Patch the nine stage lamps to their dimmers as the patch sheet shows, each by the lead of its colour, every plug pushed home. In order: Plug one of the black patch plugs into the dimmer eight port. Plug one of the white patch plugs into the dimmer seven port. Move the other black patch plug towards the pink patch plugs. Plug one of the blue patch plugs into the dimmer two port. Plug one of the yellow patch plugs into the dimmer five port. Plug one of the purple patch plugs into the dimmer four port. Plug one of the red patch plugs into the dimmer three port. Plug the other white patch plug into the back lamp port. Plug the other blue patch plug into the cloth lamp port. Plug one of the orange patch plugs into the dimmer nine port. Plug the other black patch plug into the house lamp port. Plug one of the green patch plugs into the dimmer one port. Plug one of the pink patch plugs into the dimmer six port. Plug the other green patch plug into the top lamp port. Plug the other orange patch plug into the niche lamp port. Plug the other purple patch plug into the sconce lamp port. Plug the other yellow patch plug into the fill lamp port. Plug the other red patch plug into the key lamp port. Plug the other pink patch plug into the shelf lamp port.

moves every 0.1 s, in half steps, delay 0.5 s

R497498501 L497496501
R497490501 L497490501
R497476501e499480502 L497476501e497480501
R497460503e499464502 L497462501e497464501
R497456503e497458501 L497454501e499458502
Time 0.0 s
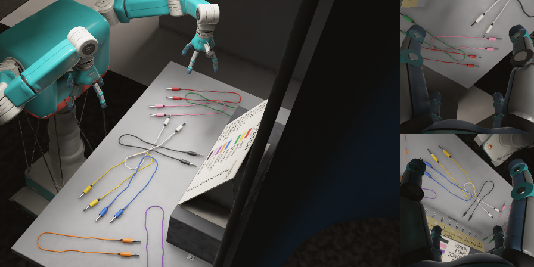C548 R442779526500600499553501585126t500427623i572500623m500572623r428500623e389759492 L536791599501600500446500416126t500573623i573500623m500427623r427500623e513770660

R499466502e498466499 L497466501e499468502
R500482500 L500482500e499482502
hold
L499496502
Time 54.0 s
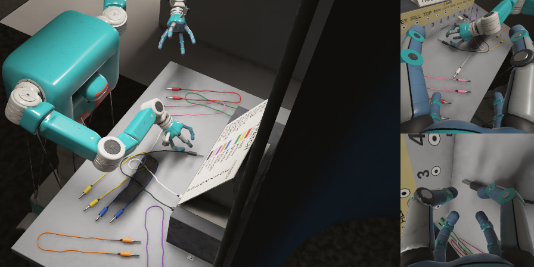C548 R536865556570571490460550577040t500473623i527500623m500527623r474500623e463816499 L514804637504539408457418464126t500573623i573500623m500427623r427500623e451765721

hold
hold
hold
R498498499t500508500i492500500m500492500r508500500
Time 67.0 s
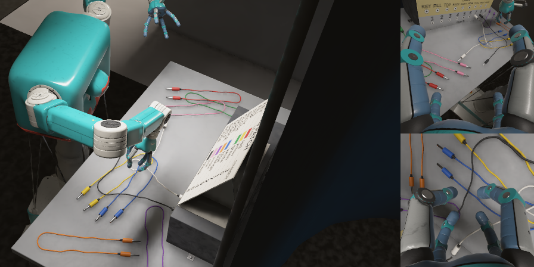C548 R485843506467585460566551554041t500473623i527500623m500527623r474500623e469766473 L497804659527539412467418454126t500573623i573500623m500427623r427500623e415765724

R496546468480518491500
R497544477e508526501
R497526488499500497500
hold
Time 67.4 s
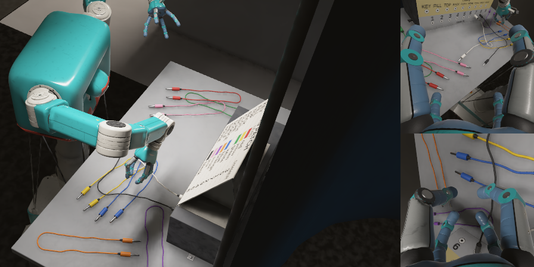C548 R486850495461574446584553511041t500473623i527500623m500527623r474500623e472769475 L497804659527539412467418454126t500573623i573500623m500427623r427500623e415765724

hold
hold
R476508474500498500500
R454524450
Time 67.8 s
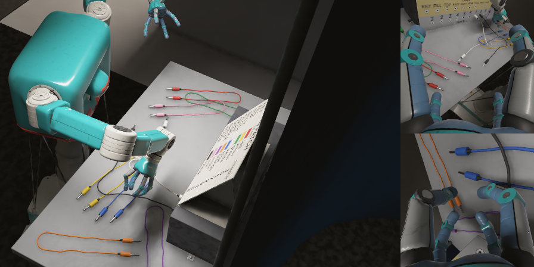C548 R485859489459570442586550500041t500473623i527500623m500527623r474500623e474774476 L498804659527539412467418454126t500573623i573500623m500427623r427500623e415765724

R450542444502498501500
R461554455500498500500
R475552472500498500500
R487540486
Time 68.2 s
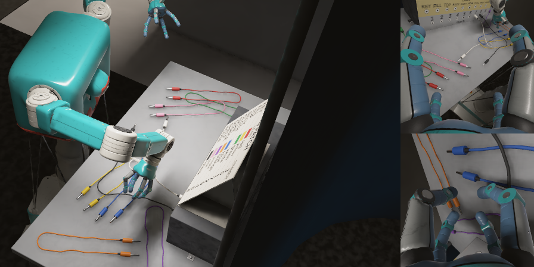C548 R485859489460571442587550500041t500473623i527500623m500527623r474500623e473775474 L498804659527539412467418454126t500573623i573500623m500427623r427500623e415765724

R496520494
R498504499
Ri501500501
Rm500501501
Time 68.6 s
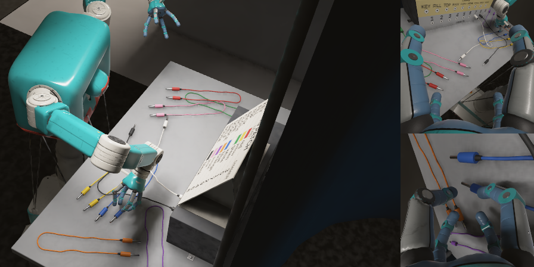C548 R475869478460571442587550501041t500473623i527500623m500527623r474500623e469780467 L497804659527539412467418454126t500573623i573500623m500427623r427500623e415765724

Rt500505500i498500501m500498501r505500500
R498498504t500513500i489500501m500490501r512500500
R498500506500502500500t500513500m500489501r512500500
Rt500507500i488500500m500488500r511500500
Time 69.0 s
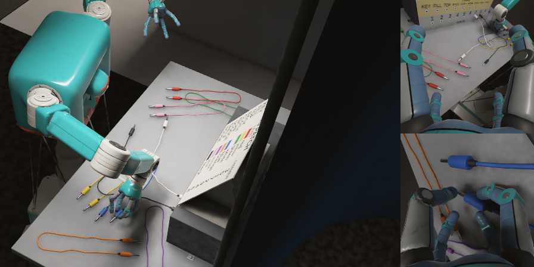C548 R474873477461571442587550502039t500473623i525500622m500526622r474500623e469782467 L497804659527539412467418454126t500573623i573500623m500427623r427500623e415765724

R499498502t500505499i498500499m500499499
Rt500503498i493500497m500494497r504500498
Rt500507496i487500493m500487493r509500494
Rt500510494i480500489m500480490r514500490
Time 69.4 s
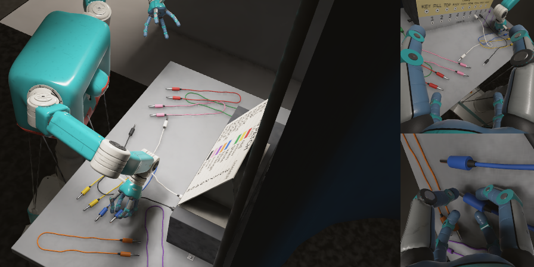C548 R474874477460571442587550502027t500481624i521500624m500521624r480500624e469783467 L497804659527539412467418454126t500573623i573500623m500427623r427500623e415765724

Rt500513492i475500484m500475485r518500487
Rt500511493i474500484m500474484
Ri474500484
hold
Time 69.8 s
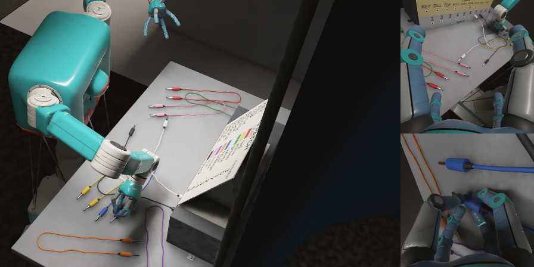C548 R474874478460571442587550501017t500488622i517500624m500518624r489500623e470783467 L497804659527539412467418454126t500573623i573500623m500427623r427500623e415765724

hold
hold
Rr513500491
hold
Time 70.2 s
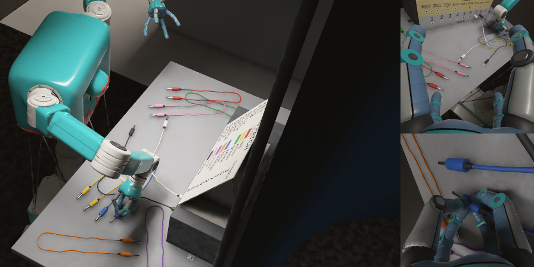C548 R474874478460571442587550501009t500494619i516500623m500516623r495500618e470783467 L498804659527539412467418454126t500573623i573500623m500427623r427500623e415765724

hold
hold
hold
hold
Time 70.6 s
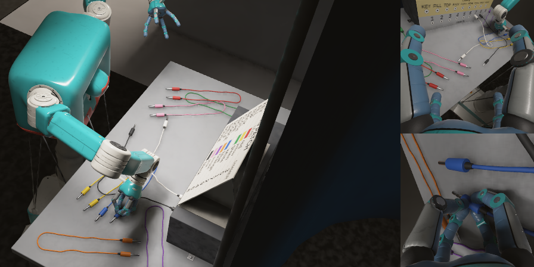C548 R474874478460571442587550501009t500494619i516500623m500516623r495500618e470783467 L498804659527539412467418454126t500573623i573500623m500427623r427500623e415765724

R499472502e497478501
R500442504e490456498
R504418511
R509408519500498500500
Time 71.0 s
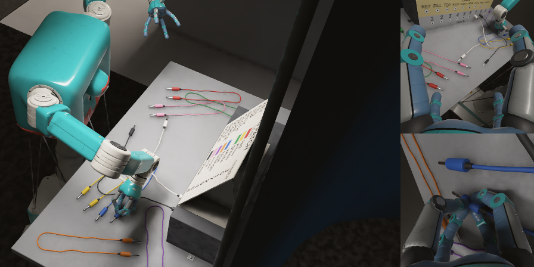C548 R474874478460571442587550501009t500494619i516500623m500516623r495500618e470783467 L498804659527539412467418454126t500573623i573500623m500427623r427500623e415765724

R517402531499490502500
R522406544499482502500
R528416556497472501500
R532428562497466501500e517452551
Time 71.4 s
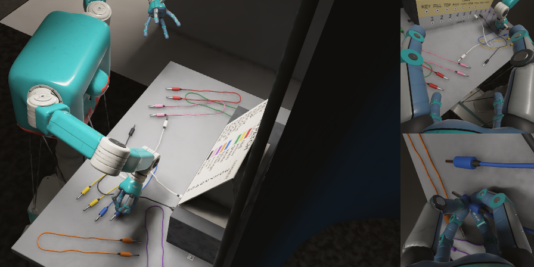C548 R474864479460571442587550501009t500494619i516500623m500516623r495500618e468775467 L498804659527539412467417454126t500573623i573500623m500427623r427500623e415765724

R536440568500462500500
R539450571500458500500
R540460574500458500500
R544468576498458499500e522470575
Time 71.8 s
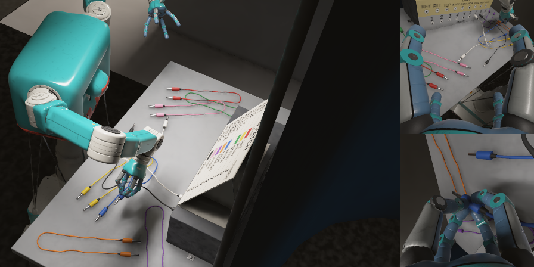C548 R480845488468571437586550512009t500494619i516500623m500516623r495500618e467764471 L498804659527539412467418454126t500573623i573500623m500427623r427500623e415765724

R545474576498456499500e516466583
R545480576498456499500e514478574
R545488576500456500500e514494563
R546494575500456500500
